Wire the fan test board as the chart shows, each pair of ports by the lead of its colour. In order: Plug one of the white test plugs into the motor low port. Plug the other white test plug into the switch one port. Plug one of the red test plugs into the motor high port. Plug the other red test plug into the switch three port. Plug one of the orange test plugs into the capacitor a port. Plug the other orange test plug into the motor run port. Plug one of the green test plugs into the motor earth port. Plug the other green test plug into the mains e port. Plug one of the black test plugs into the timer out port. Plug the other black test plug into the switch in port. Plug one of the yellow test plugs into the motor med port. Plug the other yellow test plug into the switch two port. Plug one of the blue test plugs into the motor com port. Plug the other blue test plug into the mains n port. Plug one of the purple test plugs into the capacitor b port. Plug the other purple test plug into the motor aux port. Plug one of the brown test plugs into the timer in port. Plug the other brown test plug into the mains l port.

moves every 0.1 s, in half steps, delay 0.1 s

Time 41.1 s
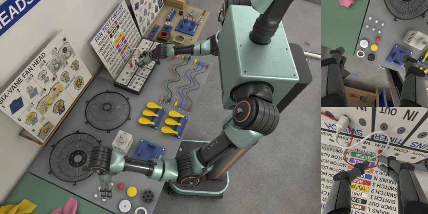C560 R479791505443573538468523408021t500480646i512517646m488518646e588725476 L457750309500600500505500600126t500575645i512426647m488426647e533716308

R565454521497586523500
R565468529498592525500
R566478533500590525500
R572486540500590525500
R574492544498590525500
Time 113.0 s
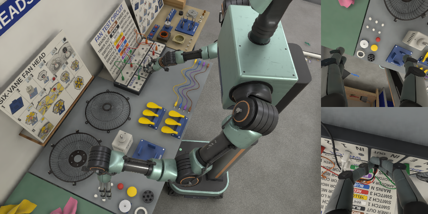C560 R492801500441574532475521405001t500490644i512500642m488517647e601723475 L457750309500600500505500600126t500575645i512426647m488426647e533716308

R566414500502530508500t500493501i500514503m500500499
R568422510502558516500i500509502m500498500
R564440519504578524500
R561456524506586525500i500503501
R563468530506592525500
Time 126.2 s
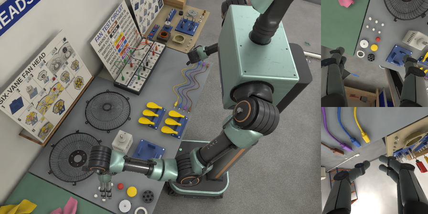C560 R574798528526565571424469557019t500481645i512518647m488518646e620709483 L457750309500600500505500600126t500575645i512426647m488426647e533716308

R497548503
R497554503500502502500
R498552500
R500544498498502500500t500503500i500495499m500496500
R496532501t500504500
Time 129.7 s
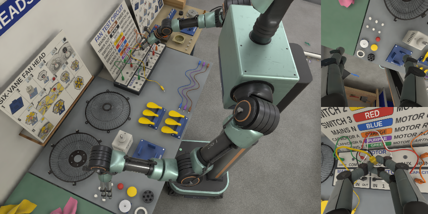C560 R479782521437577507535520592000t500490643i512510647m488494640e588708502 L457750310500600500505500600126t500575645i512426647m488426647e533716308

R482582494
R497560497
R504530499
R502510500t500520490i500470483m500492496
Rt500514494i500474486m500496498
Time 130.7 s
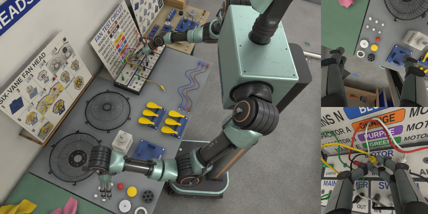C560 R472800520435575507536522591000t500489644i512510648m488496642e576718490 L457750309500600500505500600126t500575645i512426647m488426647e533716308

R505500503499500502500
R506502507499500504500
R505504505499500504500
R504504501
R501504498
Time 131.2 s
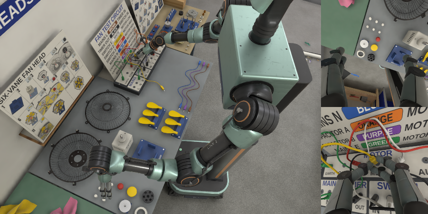C560 R473801521433574507535523591000t500489644i512510648m488496642e576718490 L457750309500600500505500600126t500575645i512426647m488426647e533716308

R502506500
R502508500
R502510500
R501512498
R506516499t500514494i500481492m500497499
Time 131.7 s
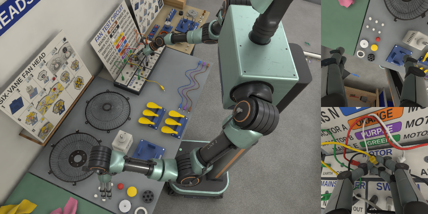C560 R472803521433574507535524591000t500489644i512510648m488496642e574719489 L457750309500600500505500600126t500575645i512426647m488426647e533716308

Rt500517491i500479490m500495497
Rt500520489i500476488m500492495
Rt500523487i500474487m500490494
Rt500525485i500471485m500489493
R503506497t500528483i500469483m500487492
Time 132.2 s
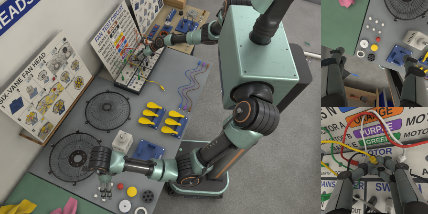C560 R473804521432573507535524591000t500490643i512510648m488494641e573719488 L457750309500600500505500600126t500575645i512426647m488426647e533716308

R503508497
R503512497
R503514497m500489493
R505518497
R505520497
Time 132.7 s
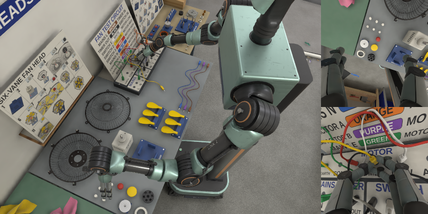C560 R472805521432573507535524591000t500490643i512510648m488493641e572719488 L457750309500600500505500600126t500575645i512426647m488426647e533716308

R507522496
R506522499
R508520498
hold
hold
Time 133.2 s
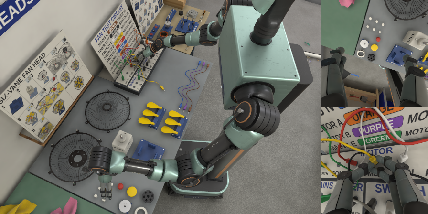C560 R472806521432573507534523591000t500490643i512510648m488493641e571719487 L457750309500600500505500600126t500575645i512426647m488426647e533716308

hold
R508512498t500526484i500470484
R508504498t500519489i500477488m500497497
R510502498t500504498i500493495m500512503
R512496497t500496502i500502498m500519505
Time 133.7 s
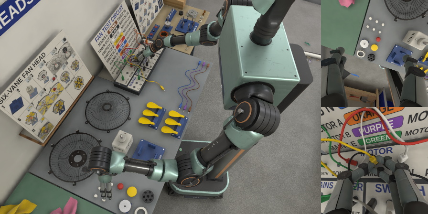C560 R472806521432573507535523591000t500490643i512510648m488493641e571719487 L457750309500600500505500600126t500575645i512426647m488426647e532716308

R522484497t500490503i500508499m500522506
R532466494t500489503i500508499
R543440492i500506500
R548422486500498502500t500498500i500502500
R547424480503480505500
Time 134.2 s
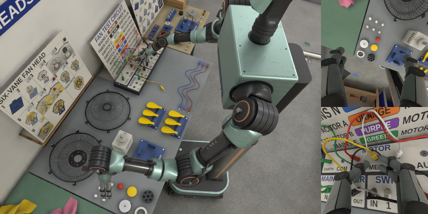C560 R478800520433574507535524591020t500480646i512519646m488516647e582717492 L457750309500600500505500600126t500575645i512426647m488426647e533716308

R541436476506462509500t500502499i500499500m500501500
R536448477507452511500
R530462478507454511500
R520476483504456509500
R517484486504458509500
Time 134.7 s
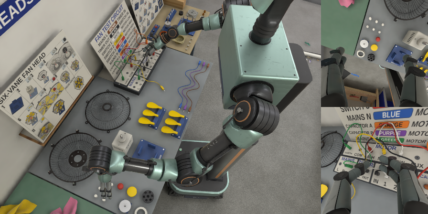C560 R488785514429570490505520598020t500481645i512518646m488518647e597704505 L457750309500600500505500600126t500575645i512426647m488426647e533716308

R515484484507458511500
R521484478509448512500
R526484471510436514500
R527486469511426518500
R530490462511418520500
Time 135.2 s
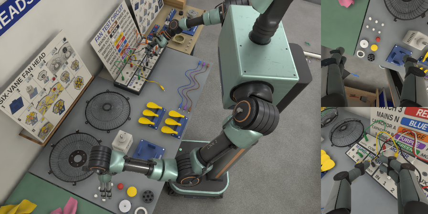C560 R493781509433565463461512591020t500481645i512518646m488518647e595700508 L457750309500600500505500600126t500575645i512426647m488426647e533716308

R530494456513414519500
R531500451513414519500
R531508449515414519500
R530514447514414517500
R529518450514414517500
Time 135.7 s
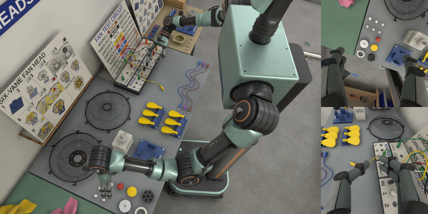C560 R501781497464561430409492540020t500481645i512518646m488518647e584706505 L457750310500600500505500600126t500575645i512426647m488426647e533716308

R529522450514412517500
R527528450514414517500
R523534451515412519500
R522540456515416519500
R521548458513420518500
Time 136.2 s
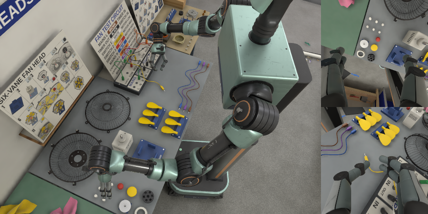C560 R508788484510568427409476465020t500481645i512518646m488518647e568714495 L457750310500600500505500600126t500575645i512426647m488426647e533716308

R517554467511438512500
R509556479508460508500
R506544490505480505500
R505522497
R502504500502498501500
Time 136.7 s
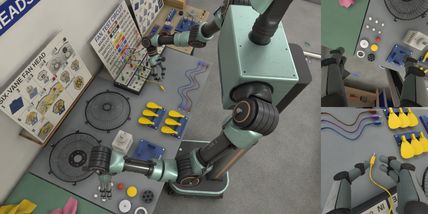C560 R512801478534575443438472426020t500481645i512518646m488518647e556719483 L457750309500600500505500600126t500575645i512426647m488426647e533716308

hold
R502498500
R506508490
R513522478
R516538471500502500500
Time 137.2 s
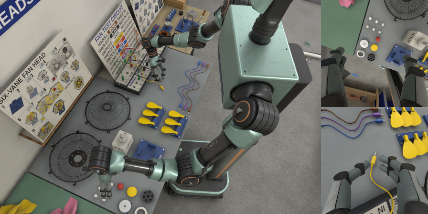C560 R512803477534576444439473425020t500481645i512518646m488518647e556719482 L457750309500600500505500600126t500575645i512426647m488426647e533716308

R513546476
R508546484500502500500t500504500i500496500m500494499
R505538495
R502522500t500504500i500495500m500495500
R502508500t500504500i500495500m500496500
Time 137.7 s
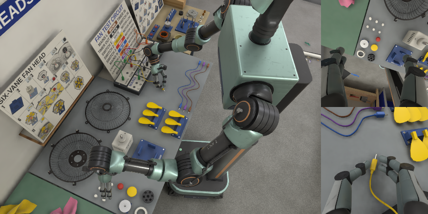C560 R515814472534575444438472426014t500484645i512516646m488514646e550719477 L457750309500600500505500600126t500575645i512426647m488426647e533716308

Rt500504500i500495500m500496500
R504498499t500504500i500495500m500495500
Rt500499500i500495500m500500499
Ri500495500m500500499
Ri500495500
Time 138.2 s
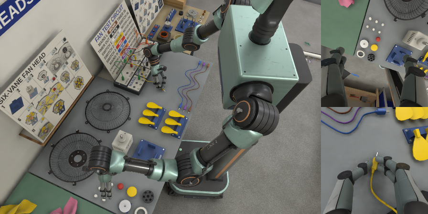C560 R515815472533576444438473426006t500487646i512509647m488512647e548718477 L457750309500600500505500600126t500575645i512426647m488426647e533716308

Rt500513495i500493496m500489496
Rt500523489i500486492m500482492
R502488501t500524487i500485491m500480491
R502472501t500521488i500491495m500478490
R500452508500500502500t500518490i500493496
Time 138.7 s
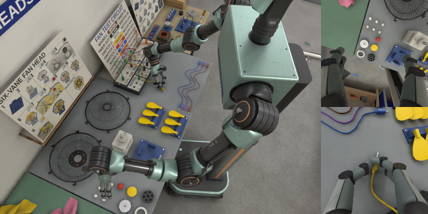C560 R515814472534576444438473426000t500492643i512498642m488513647e552719478 L457750309500600500505500600126t500575645i512426647m488426647e533716308

R498436517503498505500
R497430523509498510500t500522487i500489494m500473486
R495432530515496519500t500525485i500487493m500470485
R493436539523492527500t500526484i500487492m500469483
R490440544528488532500
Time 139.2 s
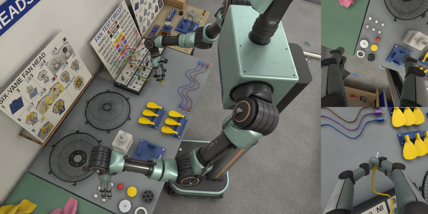C560 R513800477528582450442473423000t500492643i512497641m488513647e567721484 L457750309500600500505500600126t500575645i512426647m488426647e533716308

R489440554534486539500i500488492
R487442565540486548500
R485446576546484555500
R484452580549482556500
R482464578549482556500
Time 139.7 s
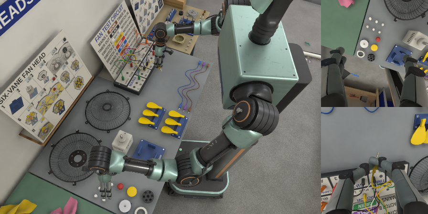C560 R509785494498599484461484409000t500493643i512496641m488513647e588710500 L457750309500600500505500600126t500575645i512426647m488426647e533716308

R481474575549482556500
R484486570546482555500
R486496561543484551500
R488508559540486548500t500525485m500468482
R488526561537488540500
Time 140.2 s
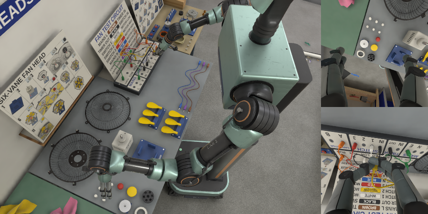C560 R503780515448583522479513403000t500493643i512496641m488513647e605696509 L457750309500600500505500600126t500575645i512426647m488426647e533716308

R490546562531490534500
R491570547520494522500
R495586528508498508500
R499578513
R501556504
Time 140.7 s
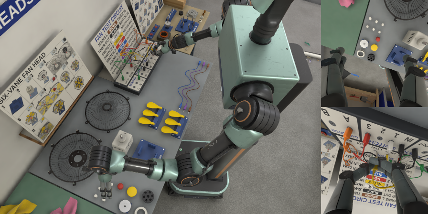C560 R500793527431566531482526405000t500493643i512496641m488513647e604709496 L457750309500600500505500600126t500575645i512426647m488426647e533716308

R502530500
R504508499
hold
Rt500524486m500467481
hold
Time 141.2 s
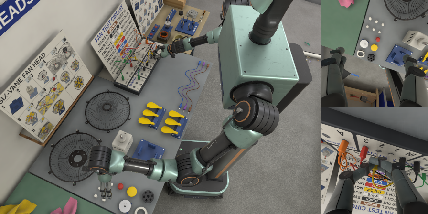C560 R500800527432566532481526405000t500493643i512496641m488513647e601714492 L457750309500600500505500600126t500575645i512426647m488426647e533716308

R500502500
R500504500498500500500
R500506500
R502506500
R502510500
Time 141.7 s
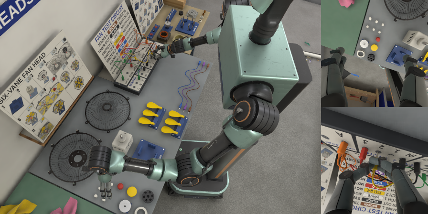C560 R500802527432566531481525405000t500492643i512496641m488513647e600714491 L457750309500600500505500600126t500575645i512426647m488426647e533716308

R502512500t500522488i500489494m500468482
R504514499t500517492i500493497m500472485
R506516501t500513494i500496498m500475487
Rt500517491i500493496m500473485
R502506501t500522488i500491494m500471484
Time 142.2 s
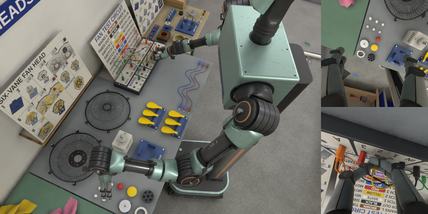C560 R500804527431566531481525405000t500491644i512497642m488512646e598716489 L457750309500600500505500600126t500575645i512426647m488426647e533716308

Rt500525485i500489492m500470482
Rt500526484i500488492m500469481
hold
R504508501m500468481
R504510501
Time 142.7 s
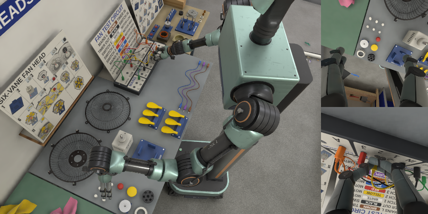C560 R500805527431566531481525405000t500491644i512495641m488512646e598716489 L457750309500600500505500600126t500575645i512426647m488426647e533716308

R505514503
R505516503
R507516502
R507518502
R507520504
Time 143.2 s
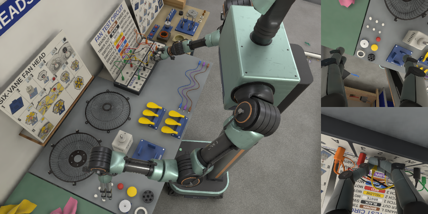C560 R500806527431565531482526405000t500492644i512495641m488512646e597717488 L457750309500600500505500600126t500575645i512426647m488426647e532716308

R507518504
hold
Rt500528481m500472486
hold
hold
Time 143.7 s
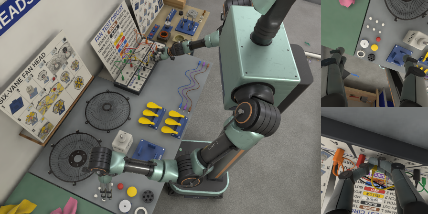C560 R499806527431565531482526405000t500492644i512495641m488512646e596717488 L457750309500600500505500600126t500575645i512426647m488426647e532716308

R509508504t500516492i500494497m500484494
R509502504t500501500i500499500m500498500
R509498502t500498500i500501500m500500499
R511494502t500499500
R520482497t500499499i500501499m500500499
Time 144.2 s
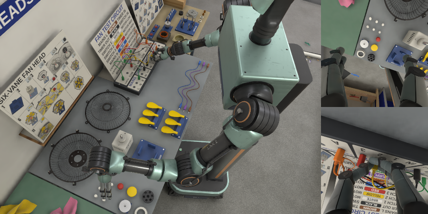C560 R500806527431566531481525405000t500490644i512496641m488514647e598717489 L457750309500600500505500600126t500575645i512426647m488426647e532716308

R533466490t500498500i500503500m500500499
R546444476t500494501i500514503m500503499
R551426463496502501500t500493502i500517505m500503500
R557416445480512495500t500494501i500516504
R558420426462524487500t500496501i500510503
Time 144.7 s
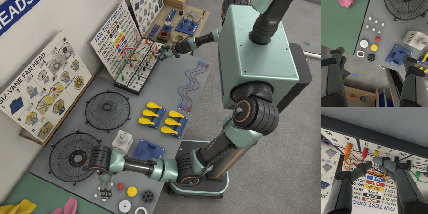C560 R508795523432566531481524405010t500485644i512507643m488518646e610707495 L457750309500600500505500600126t500575645i512426647m488426647e533716308

R556434410443534479500
R553454407432540475500i500503501
R553470398427544472500
R556482392425546471500
R558494385425544471500
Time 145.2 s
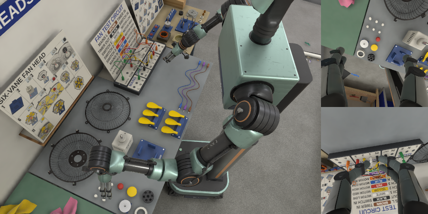C560 R522781500452587510453485413019t500481645i512517646m488518646e610682515 L457750309500600500505500600126t500575645i512426647m488426647e532716308

R558504383427542472500
R557514381429544472500
R557522381429544472500i500501500
R555534386427544472500
R548544394428544474500
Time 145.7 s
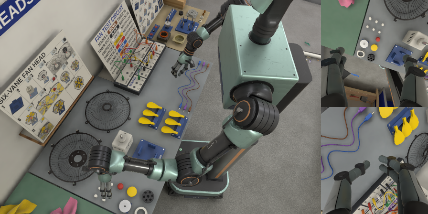C560 R538784469470590467419458460019t500481645i512517646m488518646e616685510 L457750309500600500505500600126t500575645i512426647m488426647e533716308

R540558404430542476500
R532564418439536480500
R520562446460524487500
R513556468478512493500
R507536488491504496500
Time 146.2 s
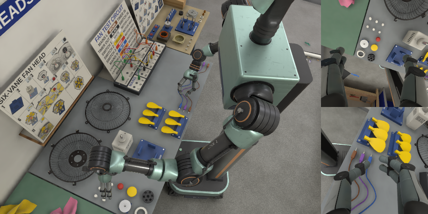C560 R547798446468568434406467510019t500481645i512518646m488518646e625706484 L457750309500600500505500600126t500575645i512426647m488426647e532716308

hold
hold
hold
hold
hold
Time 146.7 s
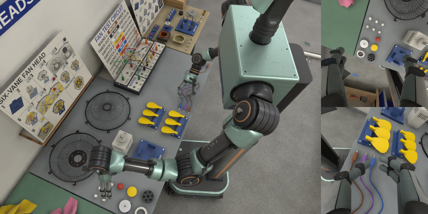C560 R548802444468566432406469513019t500481645i512518646m488518646e624709480 L457750309500600500505500600126t500575645i512426647m488426647e533716308

R493510489500502500500
R487520481
R484532475500502500500
R484538477500502500500
R487540482
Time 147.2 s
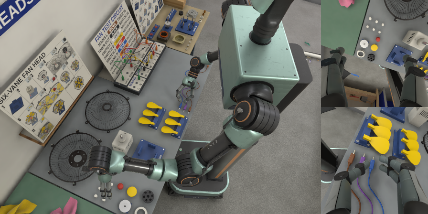C560 R545807441468566432406469515019t500481645i512518646m488518646e622713475 L457750309500600500505500600126t500575645i512426647m488426647e532716308

R494536493t500504500i500497500m500496500
R496528501t500505500i500496500m500495500
R495518503t500505500i500496500m500495500
Rt500499500i500496500m500495500
Ri500496500m500495500
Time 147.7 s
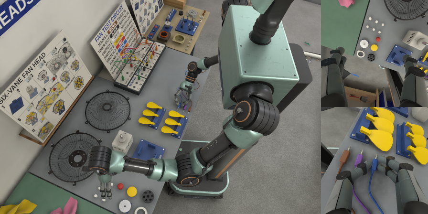C560 R542815439467566432406469515011t500486645i512514646m488513647e616718470 L457750309500600500505500600126t500575645i512426647m488426647e533716308

Ri500496500m500495500
Ri500496500m500495500
Ri500496500m500494500
Ri500496500m500500499
Ri500495500m500501499
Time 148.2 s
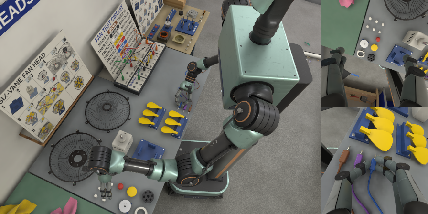C560 R542815439467566432406469515008t500483646i512509646m488508647e615718470 L457750309500600500505500600126t500575645i512426647m488426647e533716308

Rt500501500i500500499m500497499
R502500500t500514495i500492496m500487496
Rt500525487i500484491m500478490
Rt500532480i500478487m500472484
Rt500527483i500484490m500470482
